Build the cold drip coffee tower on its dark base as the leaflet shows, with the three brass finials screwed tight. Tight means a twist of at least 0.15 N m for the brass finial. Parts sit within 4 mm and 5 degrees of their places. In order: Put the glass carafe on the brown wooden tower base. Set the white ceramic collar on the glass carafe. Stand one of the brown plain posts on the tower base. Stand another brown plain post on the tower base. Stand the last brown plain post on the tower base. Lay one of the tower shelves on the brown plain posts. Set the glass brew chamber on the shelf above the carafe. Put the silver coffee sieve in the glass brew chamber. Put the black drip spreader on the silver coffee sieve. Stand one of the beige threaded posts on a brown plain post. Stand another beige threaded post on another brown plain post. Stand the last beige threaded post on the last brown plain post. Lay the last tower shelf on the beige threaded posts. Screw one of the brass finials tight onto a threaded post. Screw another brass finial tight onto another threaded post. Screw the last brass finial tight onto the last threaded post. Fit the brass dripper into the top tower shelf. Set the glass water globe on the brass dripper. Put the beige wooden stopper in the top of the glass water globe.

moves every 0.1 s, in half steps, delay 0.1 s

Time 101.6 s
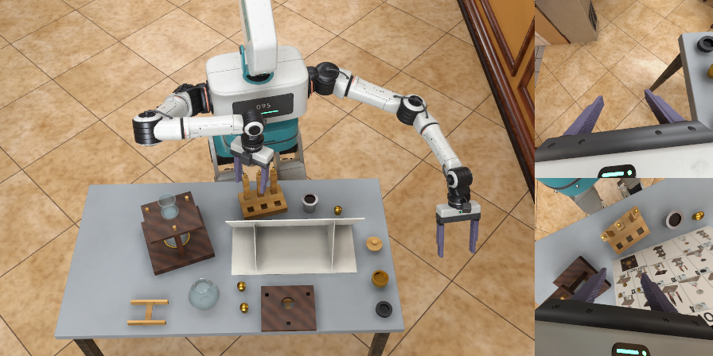C551 R478860534494599491588501453080e411789529 L641897492507586450401500485096e609834595

R598548527507500495500
R596548527505500494500
R596550527505500492500
R596552527505500492500
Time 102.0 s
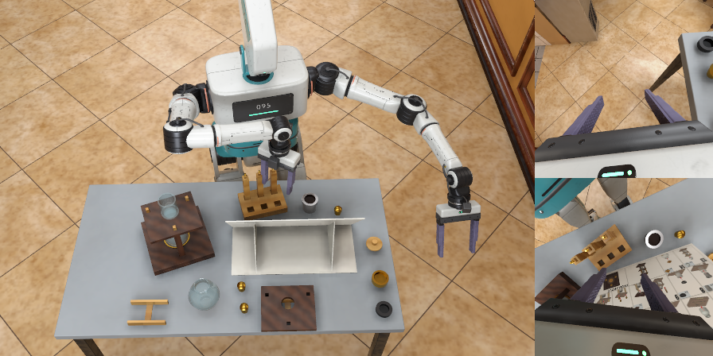C551 R497869540496600495588501453080e427793527 L641897492507586450401500485096e609834595

R592554526505500494500
R584554523505500494500
R571552518505500494500
R549544510
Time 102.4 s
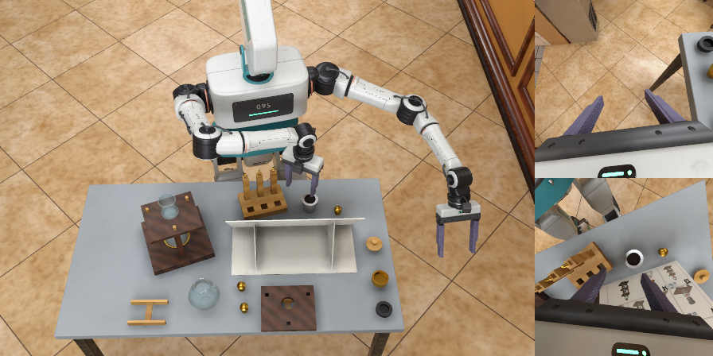C551 R517881546498600499588501453080e446801529 L641897492507586450401500485096e609834595

R528532506
R510516501
R502506500
hold
